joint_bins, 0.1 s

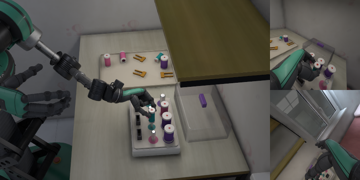R joints 53 41 1 139 52 -86 115, 466 -158 506, 51 84 -16, 84 -53 -10, 96, tips 15 -12 123, 21 106 124, 4 106 125, -13 107 122, -28 104 102. L joints 41 12 -38 98 -21 -86 120, 646 109 144, 71 -26 -65, -34 -94 0, 10, tips 15 -29 124, 15 -64 125, 7 -45 63, -10 -43 56, -22 -42 51. Torso joints 222. Base. Camera 790 -550 946, -21 67 -71, 96 27 -3

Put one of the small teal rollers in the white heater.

128 128 128 128 128 128 128 255 128 128 128 128 128 128 128 128 128 128 128 128 128 128 128 126 128 127 125 126 132 131 0 128 128 128 128 128 128 128 128 128 128 128 128 128 128 128 128 128 128 128
